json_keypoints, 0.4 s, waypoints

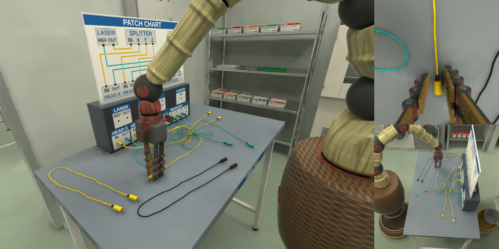R 606 174 21, 0 5 -100, -97 24 1, 25. Base. Camera 294 605 418, 36 -84 -40, -92 -39 -2
{"arm": {"points": [605.5, 167.8, 141.1, 628.0, 168.8, 21.0, 584.0, 179.5, 21.4]}, "base": [0.0, 0.0, 0.000]}

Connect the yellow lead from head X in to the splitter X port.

{"arm": {"points": [604.6, 168.9, 139.6, 615.4, 172.2, 19.7, 595.7, 177.0, 19.8]}, "base": [0.1, 0.0, 0.000]}
